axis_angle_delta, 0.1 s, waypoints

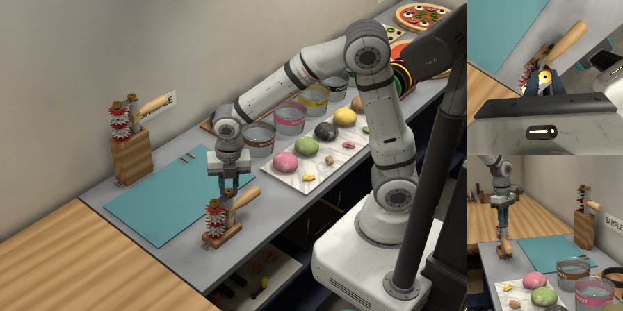R 401 259 151, 0 0 -100, -66 -75 0, 23. Base. Camera -379 1094 1190, 53 -58 -63, -74 -68 0

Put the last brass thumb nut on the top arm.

position: 0.0 0.0 0.0; rotation: 0.00 0.00 -1.00 38.6; gripper: 1.5
base: 0.0 0.0 0.0
